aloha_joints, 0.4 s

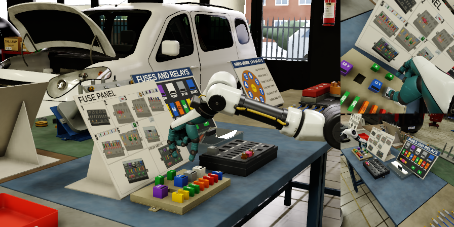R joints 45 6 63 -12 -74 26, 656 -331 98, 1 0 -100, 88 -48 0, 23, tips 15 21 125, 15 73 125, 7 43 74, -10 40 65, -21 39 60. Torso joints 398. Base. Camera 590 918 457, 8 -98 -19, -100 -8 1
[0.784, 0.103, 1.104, -0.201, -1.285, 0.453, 0.24, 0.015, 0.021, 0.125, 0.015, 0.073, 0.125, 0.007, 0.043, 0.074, -0.010, 0.040, 0.065, -0.021, 0.039, 0.060, 0.398, 0.000, 0.000, 0.000]

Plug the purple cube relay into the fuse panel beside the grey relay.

[0.913, -0.077, 0.830, -0.398, -1.178, 0.599, 0.23, 0.015, 0.021, 0.125, 0.015, 0.073, 0.126, 0.007, 0.043, 0.075, -0.010, 0.040, 0.065, -0.021, 0.039, 0.060, 0.398, 0.000, 0.000, 0.000]
